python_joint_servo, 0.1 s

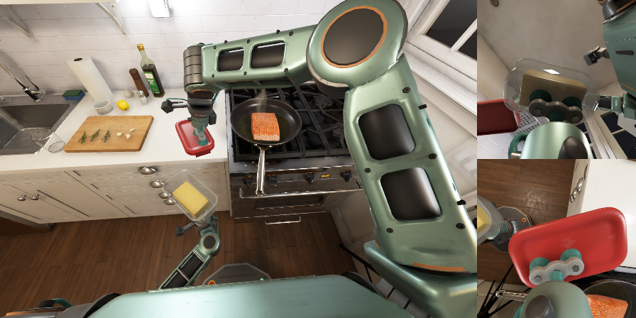R joints 127 -8 56 77 44 -44 74, 540 94 1139, 0 18 -98, 92 38 7, 0. L joints -3 5 138 96 -60 -88 63, 343 107 1065, 1 0 100, -71 -71 0, 0. Torso joints 760. Camera 125 -5 1553, 61 -5 -79, -7 -100 0
right.servo_j([2.216, -0.145, 0.973, 1.350, 0.761, -0.764, 1.294])
right.gripper.move(0.000)
left.servo_j([-0.044, 0.079, 2.410, 1.671, -1.040, -1.533, 1.093])
left.gripper.move(0.000)
torso.move(0.760)

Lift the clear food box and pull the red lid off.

right.servo_j([2.115, -0.200, 0.903, 1.195, 0.747, -0.747, 1.300])
left.servo_j([-0.042, 0.082, 2.408, 1.673, -1.040, -1.533, 1.092])
